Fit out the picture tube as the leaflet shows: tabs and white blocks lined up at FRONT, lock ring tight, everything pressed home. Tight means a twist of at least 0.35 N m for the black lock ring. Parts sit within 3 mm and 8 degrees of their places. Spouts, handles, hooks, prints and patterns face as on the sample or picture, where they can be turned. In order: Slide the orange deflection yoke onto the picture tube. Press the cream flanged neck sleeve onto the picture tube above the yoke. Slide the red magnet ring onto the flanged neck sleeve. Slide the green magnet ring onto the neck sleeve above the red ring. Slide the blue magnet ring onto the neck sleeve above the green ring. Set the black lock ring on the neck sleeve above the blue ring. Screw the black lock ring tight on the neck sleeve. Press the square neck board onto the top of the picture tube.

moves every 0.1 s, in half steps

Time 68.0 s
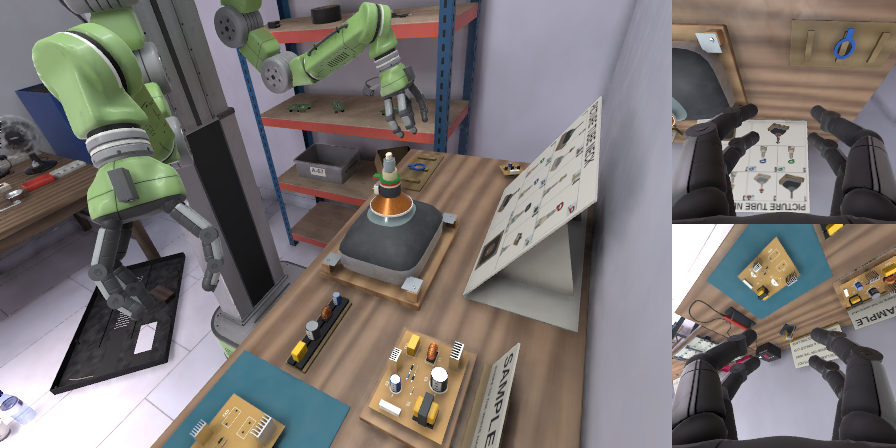C536 R447563321521585451592500539060t518462647i518538647m482538647r482462647e409555409 L539585472532593482552499586058t518537647i518462647m482462646r482538647e455552517

L526552575516498515500
L525554569517498518500
L525558567516498522500
L524562564513498525500
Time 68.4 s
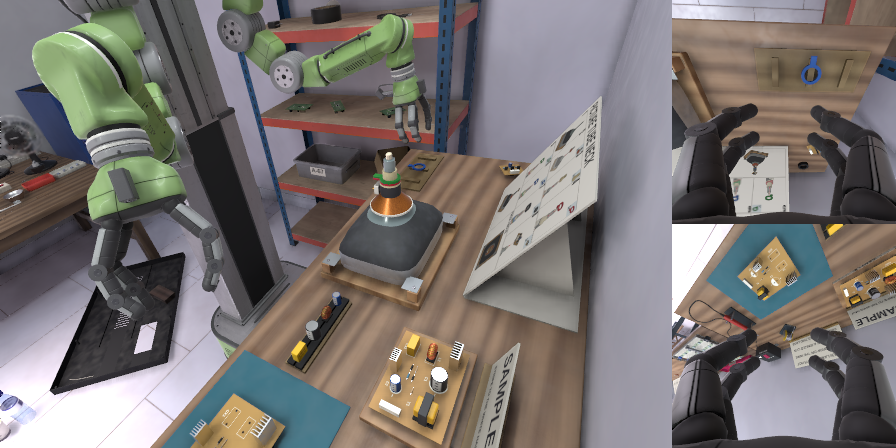C536 R447563321521585451592500539060t518462647i518538647m482538647r482462647e409555409 L545598488518598493551497586058t518537647i518462647m482462646r482538647e462552516

L522568560512500524500
L519570555509500522500
L514558541505500516500
L508540529503500510500
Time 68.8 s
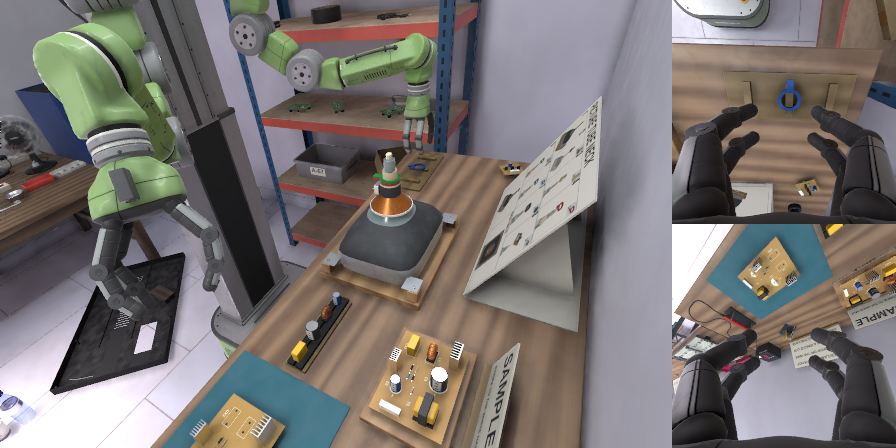C536 R447563321521585451592500539060t518462647i518538647m482538647r482462647e409555409 L549612499501600499551500586058t518537647i518462647m482462646r482538647e473552515

L502520514502500504500
hold
hold
hold
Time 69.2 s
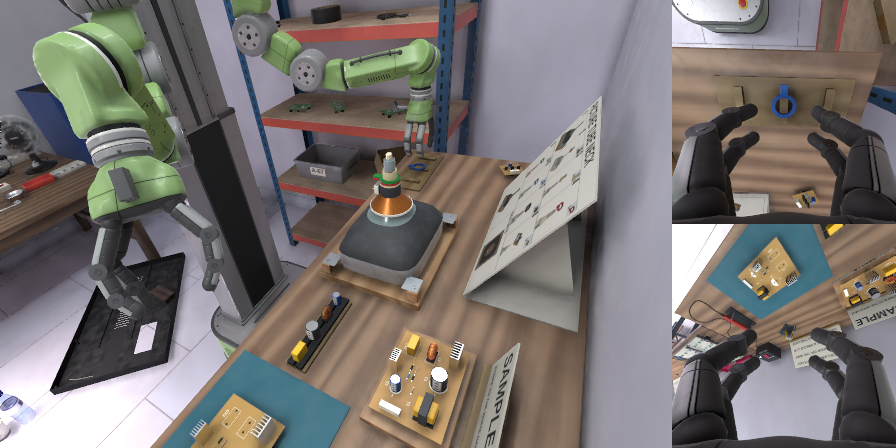C536 R447563321521584451592500539060t518462647i518538647m482538647r482462647e408555409 L549615500499600500551501586058t518537647i518462647m482462646r482538647e474553516

hold
hold
hold
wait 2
L497514500t500494500i500506500m500505500r500494500
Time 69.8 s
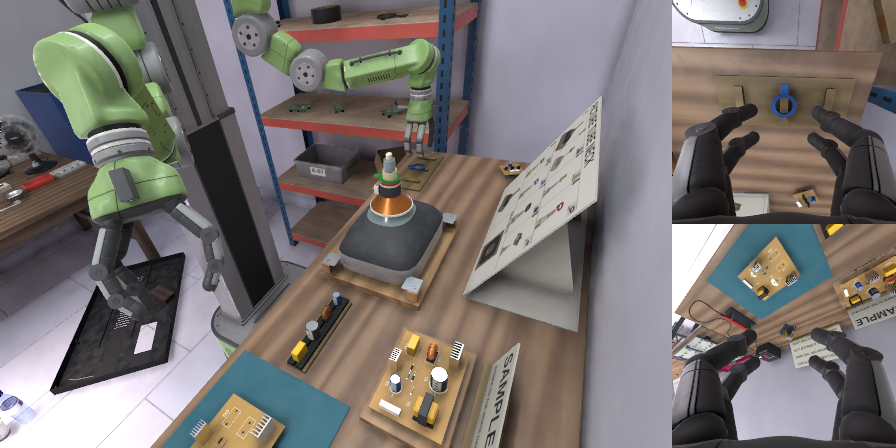C536 R447563321521585451592500539060t518462647i518538647m482538647r482462647e409555409 L550615500500600500551501586058t518537647i518462647m482462646r482538647e474553516

L496530502t500489500i500511500m500511500r500489500
L496548502t500488500i500512500m500512500r500488500
L496558502t500487500i500512500m500512500r500488500
L496548502t500487500i500512500m500512500r500487500
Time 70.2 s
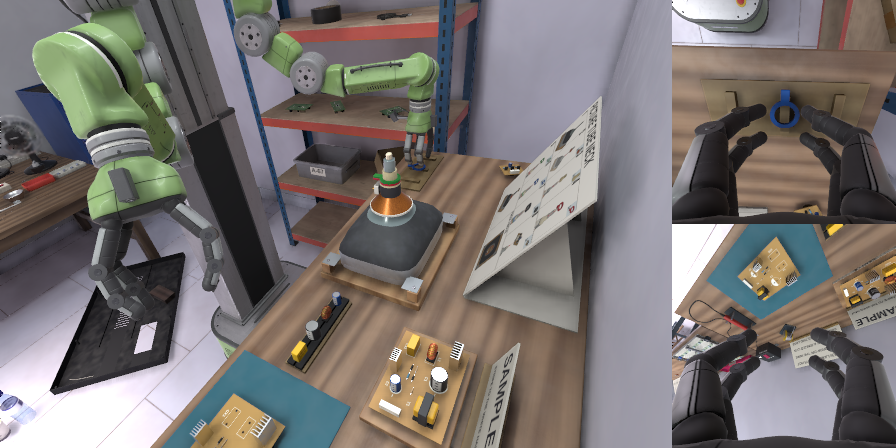C536 R447563321521585451592500539060t518462647i518538647m482538647r482462647e409555409 L549625500499600500551501586034t518525647i518474647m482473647r482526647e474555516

L499528502t500489500i500512500m500512500r500487500
Lt500494500i500505500m500507500r500494500
L498502503t500497500i500506500m500505500r500495500
L496502502t500496498i500505498m500505498r500495498
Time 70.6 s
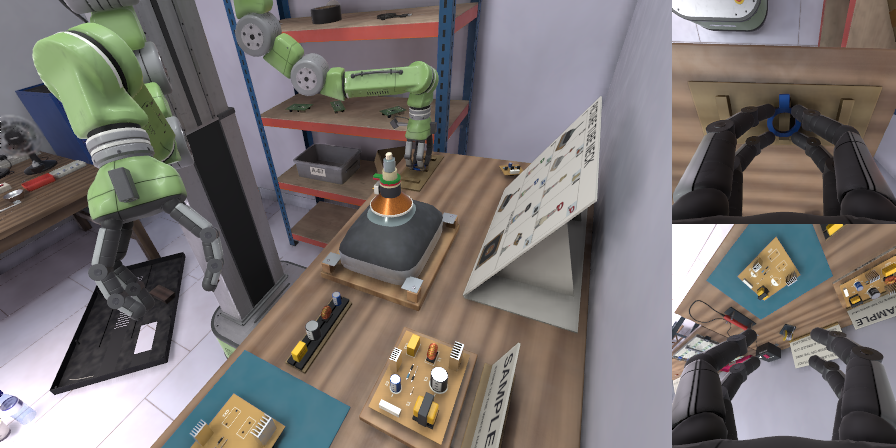C536 R447563321521585451592500539060t518462647i518538647m482538647r482462647e409555409 L549628501500600500551501586017t518515647i518482647m482482647r482517647e474556516

Lt500493497i500510496m500509496r500490496
hold
Lt500493498i500510497m500509497r500490497
Lt500493498i500511496m500511497r500488496
Lt500492497i500513495m500512496r500487495
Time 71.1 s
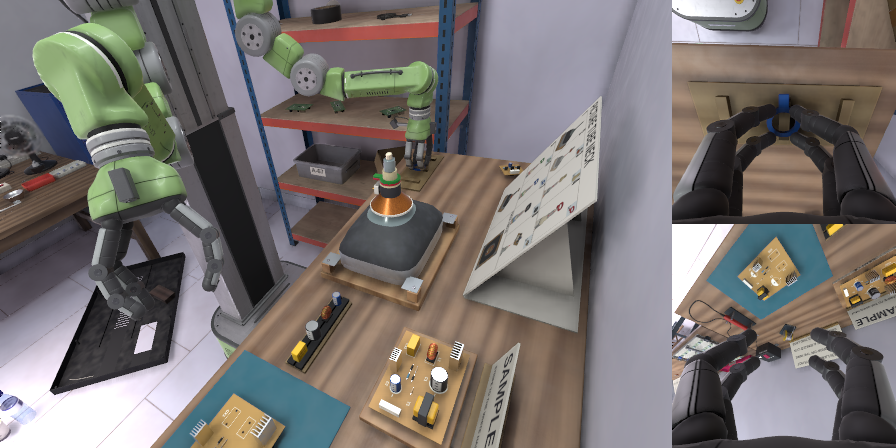C536 R447563321521585451592500539060t518462647i518538647m482538647r482462647e409555409 L549628500500600500551500586014t518513646i518483647m482483646r482516647e474556516

Lt500491496i500514494m500513495r500486494
Lt500490496i500516494m500514494r500485494
Lt500489496i500517493m500516494r500483493
Lt500489495i500518492m500517493r500482492
L499500502
L497486500i500518493r500483493
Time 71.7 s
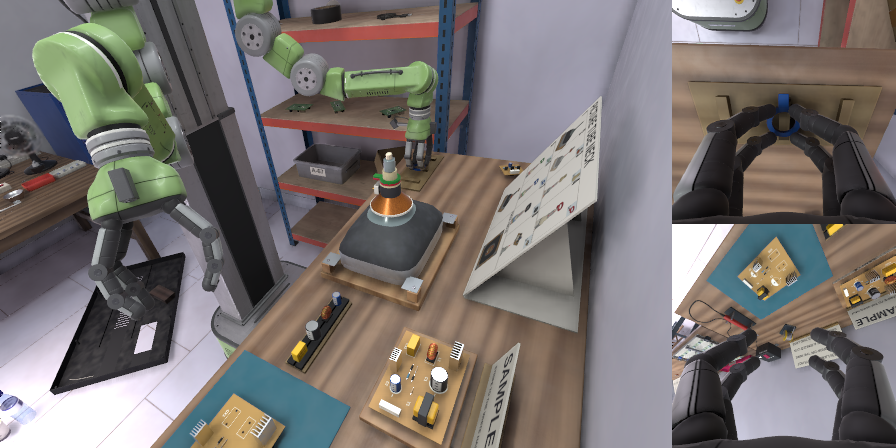C536 R447563321521585451592500539060t518462647i518538647m482538647r482462647e409555409 L549628500500600500551500586013t520512646i518483647m482484646r482515647e474556516

L497464500500498500500t499490496i500517493m500516494
L498434493t498494498i500512496m500510496r500488496e497492498
L494412485t498493497i500513495m500511495r500487495e498488496
L491410478t498492497i500514495m500512495r500486494
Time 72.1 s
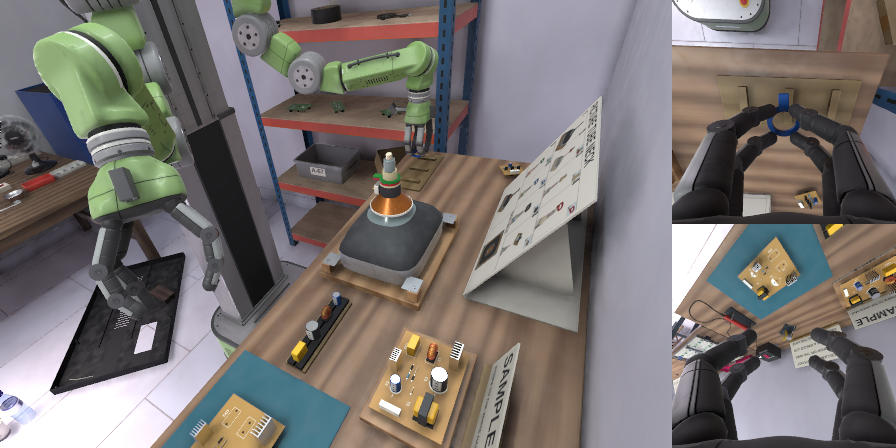C536 R447563321521584451592500539060t518462647i518538647m482538647r482462647e409555409 L548613498500600500551500586012t520512646i518483647m482484646r482515647e473554515

L491416473i500515495m500513495r500485494
L486420462
L482418451
L478424440i500514495m500512496r500486495
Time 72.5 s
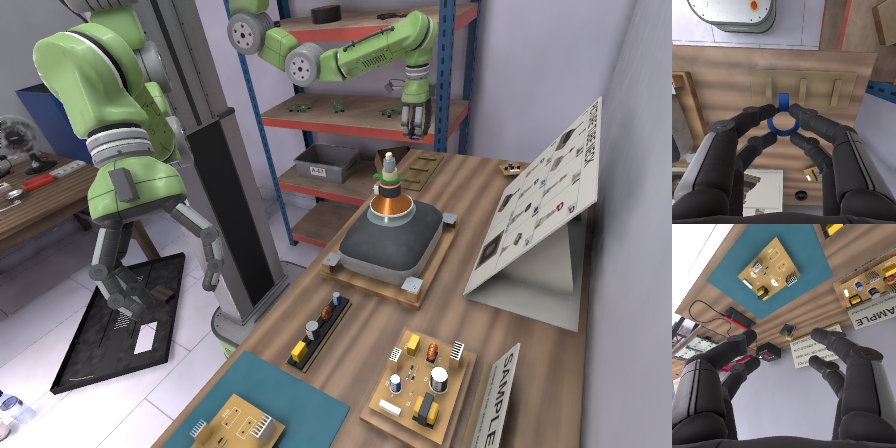C536 R447563321521585451592500539060t518462647i518538647m482538647r482462647e408554410 L545596489500600500551500586012t520512646i518483647m482485646r482515647e472548513

L475428433t498493497i500512495m500510496r500488495
L475436433499498502500t498494498i500511496r500489496
L476442432i500510496m500508497r500490496
L475450433t498495498
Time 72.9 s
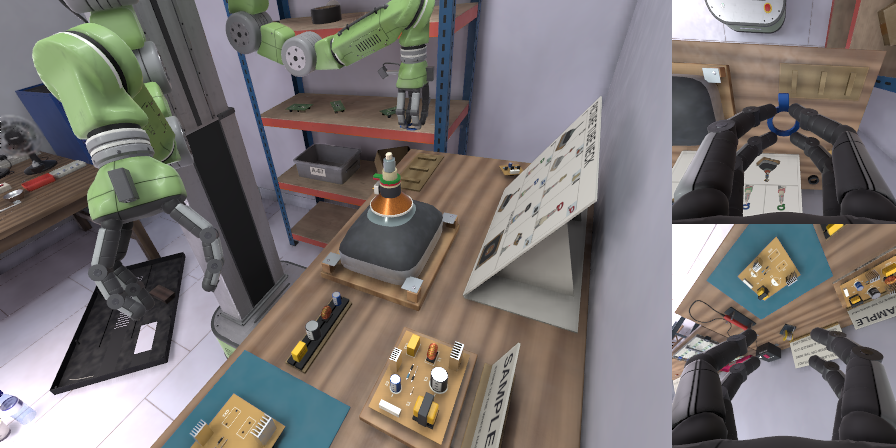C536 R447563321521585451592500539060t518462647i518538647m482538647r482462647e408554410 L540583474500600500550500587012t520512646i518483647m482485646r482516647e473541509

L477456435t498496498i500508497m500506498r500492497
L476458432t499498499i500506498m500504499r500494498
L474458428
L473462429
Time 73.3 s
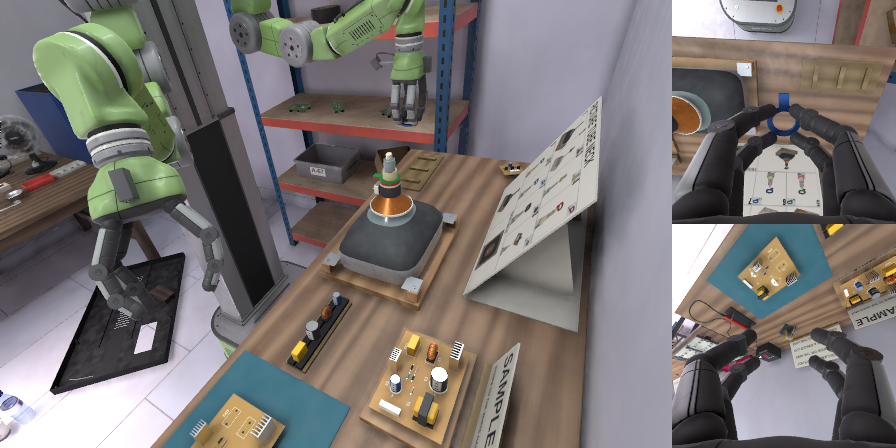C536 R447563321521585451592500539060t518462647i518538647m482538647r482462647e408554410 L535574459500600500550500587013t520513646i518483647m482484647r482516647e474534503

L473466429500498500500t499497499m500504498
L472466424
L471466420
L470468417
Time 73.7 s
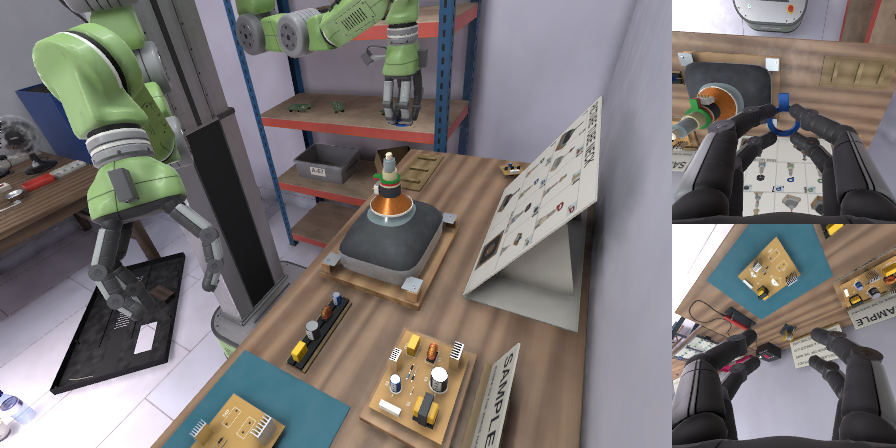C536 R447563321521585451592500539060t518462647i518538647m482538647r482462647e408554410 L529567442500600500549500587013t519513646i518483647m482484646r482516647e475527495

L469470419m500505499r500493498
L471474420t499496498i500507497m500506498r500493497
L472476418m500505498
L469482416497498500500
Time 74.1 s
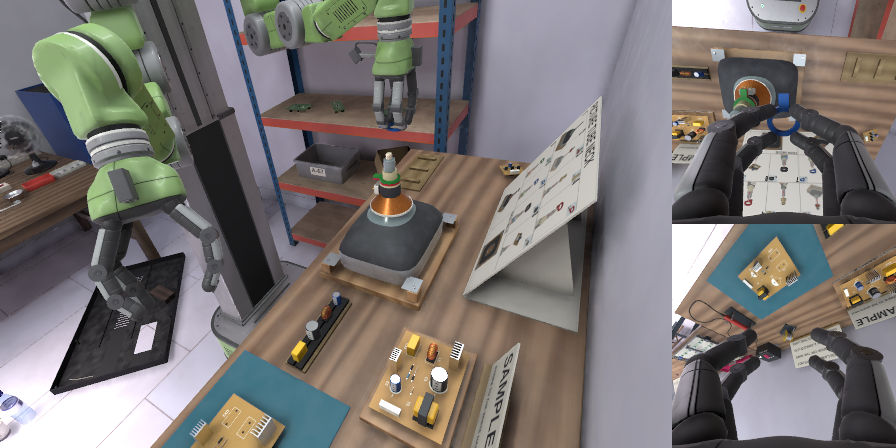C536 R447563321521585451592500539060t518462647i518538647m482538647r482462647e408554410 L522562423500600500549500587013t519513646i518483647m482484646r482516647e477520484

L469490416t499495498i500509496m500508497r500491496
L473508429t499492497i500513495m500512496r500487495
L478524446t499490496i500516493m500514494r500484493
L489534472i500517493m500515494r500483493
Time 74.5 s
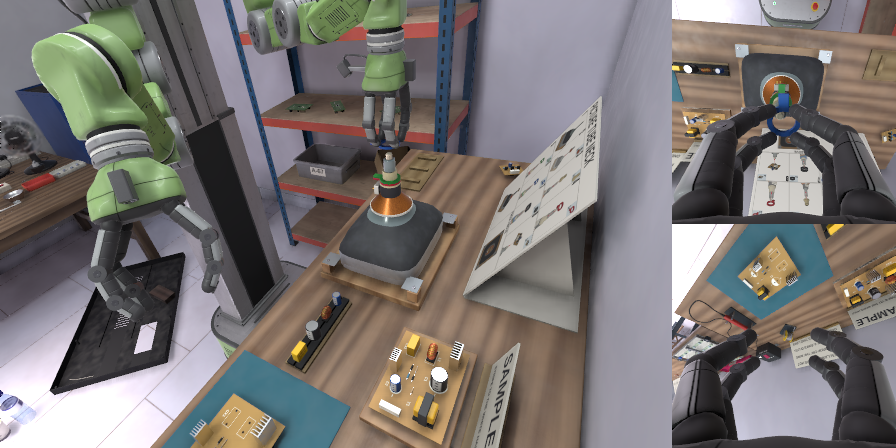C536 R446563320521585451592500539060t518462647i518538647m482538647r482462647e408554410 L517565408500600500548500588013t519513646i518483647m482484646r482515647e477517473

L498532493
L501520506t499491497i500514495m500513496r500486495
Lt499493498i500512496m500510497r500488496
hold
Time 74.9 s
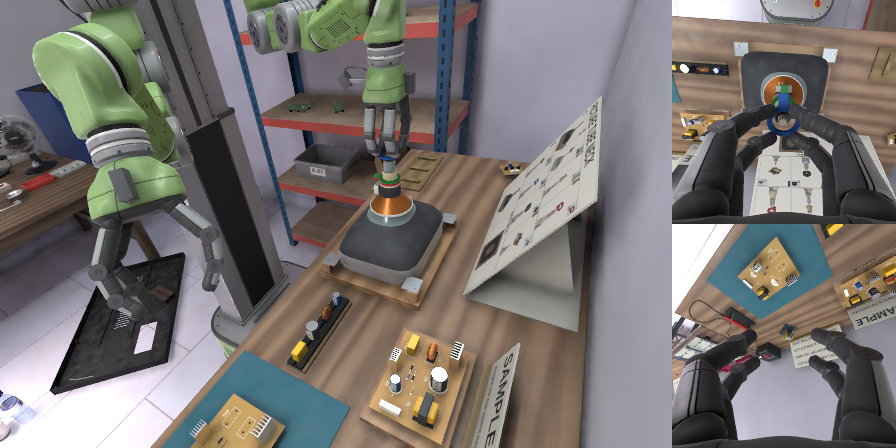C536 R447563321521585451592500539060t518462647i518538647m482538647r482462647e408554410 L517568408500600499548501588013t519513647i518483647m482484647r482515647e477520473

L499498502t499494498i500511496m500509497r500489496
L499500502t499496498i500508497m500506498r500492497
L499508502500506500500t499497498i500507497m500505498r500494497
L498516503503512500500t499497499i500506498m500504499r500494498
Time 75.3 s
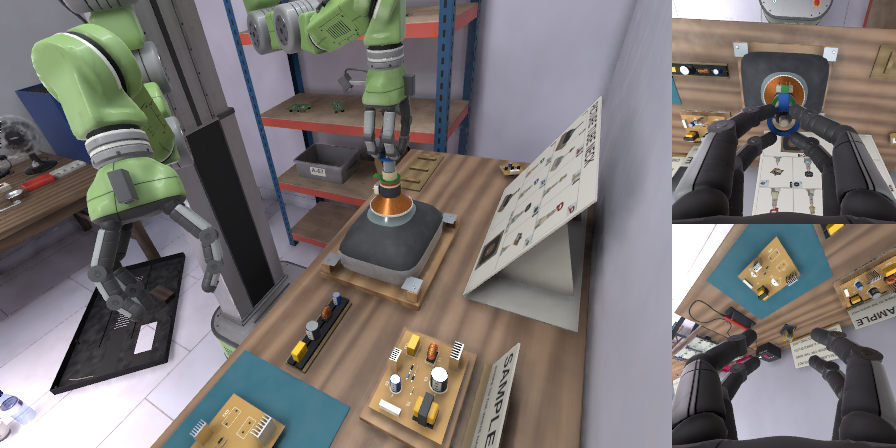C536 R446563320521585451592500539060t518462647i518538647m482538647r482462647e408554410 L517570408500600500551500586013t519513646i518483647m482484646r482516647e477520473

L498520503
L499520502t499496498i500508497m500506497r500492497
L499520502
L498518503i500507498m500505498r500493498
